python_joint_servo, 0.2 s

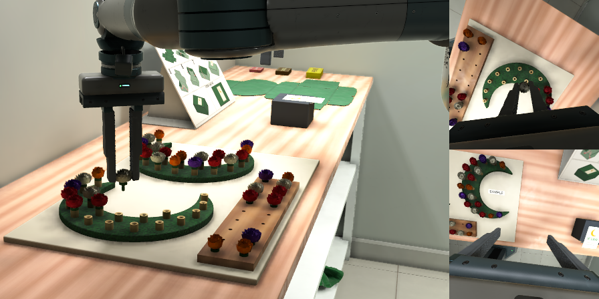R joints 111 56 -104 119 -79 88 -119, 516 -300 1103, 0 0 -100, 0 -100 0, 128. L joints 87 47 -93 97 -92 85 -3, 626 293 973, -1 -1 -100, 80 60 -1, 27. Torso joints 770. Base. Camera 178 1230 1317, 27 -92 -28, -96 -29 4
right.servo_j([1.931, 0.984, -1.812, 2.076, -1.372, 1.529, -2.077])
right.gripper.move(0.128)
left.servo_j([1.517, 0.824, -1.629, 1.697, -1.609, 1.477, -0.053])
left.gripper.move(0.027)
torso.move(0.770)
base.move(0.000, 0.000, 0.000)

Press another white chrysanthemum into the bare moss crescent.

left.servo_j([1.515, 0.792, -1.622, 1.542, -1.609, 1.476, -0.176])
left.gripper.move(0.000)
